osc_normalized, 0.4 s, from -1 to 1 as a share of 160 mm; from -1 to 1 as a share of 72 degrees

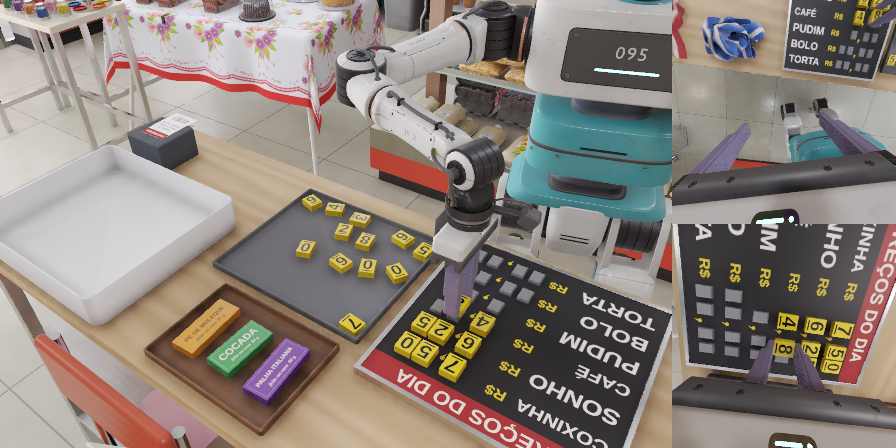R 500 -189 900, 0 0 -100, 96 -26 0, 35. L 266 158 1159, 0 0 -100, 0 -100 0, 128. Base. Camera 1171 -112 1573, -73 -31 -61, -36 93 -5

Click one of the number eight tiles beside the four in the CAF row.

[0.001, -0.006, -0.026, 0.000, 0.000, 0.000, 0.60, 0.000, 0.000, 0.000, 0.000, 0.000, 0.000, -1.00, 0.000, 0.000, 0.000]
